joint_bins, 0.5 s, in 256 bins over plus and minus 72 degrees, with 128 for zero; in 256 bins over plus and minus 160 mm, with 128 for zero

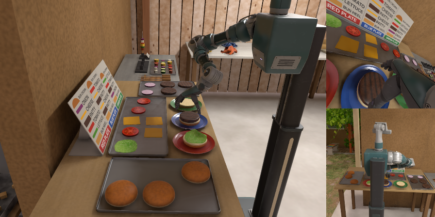R joints 62 38 -107 129 20 -102 124, 379 -83 74, 1 0 -100, 89 -45 1, 96, tips 15 -15 121, 21 106 123, 4 107 124, -13 109 120, -28 102 104. Torso joints 833. Base. Camera 517 1080 639, -1 -90 -43, -100 0 2

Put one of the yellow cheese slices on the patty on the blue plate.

143 134 127 106 133 173 89 190 128 137 129 128 114 129 128 114 128 128 113 128 128 124 130 128 128 128 128
